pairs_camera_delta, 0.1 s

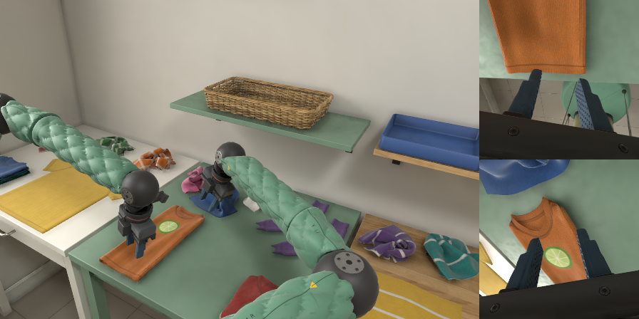R -104 139 1153, -37 70 60, 58 68 -44, 41. L -282 236 954, -22 80 55, 64 55 -54, 41. Base. Camera 1558, 3 -89 -46

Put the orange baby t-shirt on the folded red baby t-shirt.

R: position x=-3 y=-2 z=-6 rotation rx=-3.1 ry=+5.3 rz=+2.6 grip=+4 | L: position x=-12 y=-10 z=+10 rotation rx=-3.4 ry=+7.1 rz=+0.5 grip=+4 | base forward=+0 left=+0 turn_left=+0.0
